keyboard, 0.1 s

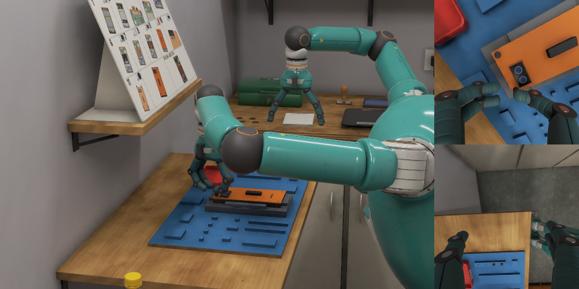R 217 572 2025, 0 100 1, 97 1 -24, 126, tips 0 -75 146, 12 74 147, -12 74 147. L -27 651 1660, 0 100 0, 72 0 -69, 18, tips 0 19 130, 12 -18 130, -12 -16 131. Base. Camera 1602, -1 30 95, 100 2 0

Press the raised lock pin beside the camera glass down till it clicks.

L> f5
